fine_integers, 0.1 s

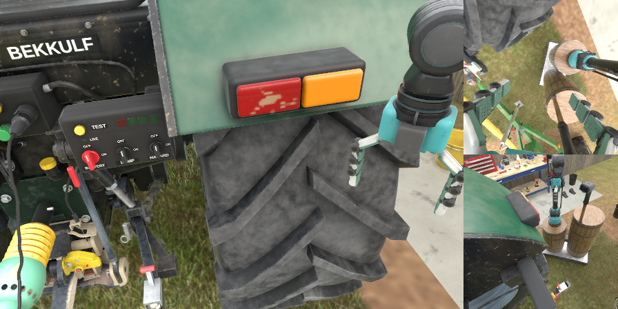R 126 315 1451, 0 0 -100, 0 -100 0, 116. Camera -331 288 1838, 64 49 -59, 57 -82 -7
12635,31483,145069,31411,7,-7,11600

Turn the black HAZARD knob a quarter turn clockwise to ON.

12603,31458,145077,31411,7,-7,11600
